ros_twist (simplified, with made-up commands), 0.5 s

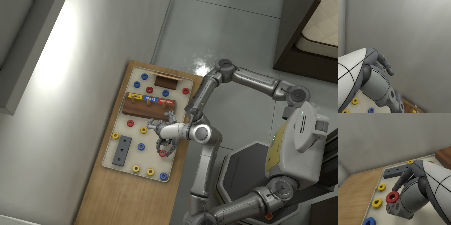R 623 184 869, 10 80 -59, 99 -12 0, 17, tips 15 27 134, 16 73 136, 7 47 71, -11 44 63. L 662 134 1189, 58 -58 -57, -71 -71 0, 27, tips 15 -21 123, 16 -81 124, 7 -47 80, -11 -43 71. Camera 484 617 2517, 10 -36 -93, -95 -32 2

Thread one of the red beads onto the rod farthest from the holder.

right_twist: {linear: {x: 0.028, y: -0.160, z: 0.142}, angular: {x: 0.01, y: 0.00, z: -0.38}}
right_gripper: {position: 0.002}
right_thumb: {thumb_x: 0.000, thumb_y: 0.000, thumb_z: 0.000}
right_index: {index_x: 0.000, index_y: 0.000, index_z: 0.000}
right_middle: {middle_x: 0.000, middle_y: 0.002, middle_z: -0.004}
right_ring: {ring_x: -0.002, ring_y: 0.003, ring_z: -0.004}
left_twist: {linear: {x: 0.000, y: 0.000, z: 0.000}, angular: {x: 0.00, y: 0.00, z: 0.00}}
left_gripper: {position: 0.027}
left_thumb: {thumb_x: 0.000, thumb_y: 0.000, thumb_z: 0.000}
left_index: {index_x: 0.000, index_y: 0.000, index_z: 0.000}
left_middle: {middle_x: 0.000, middle_y: 0.000, middle_z: 0.000}
left_ring: {ring_x: 0.000, ring_y: 0.000, ring_z: 0.000}
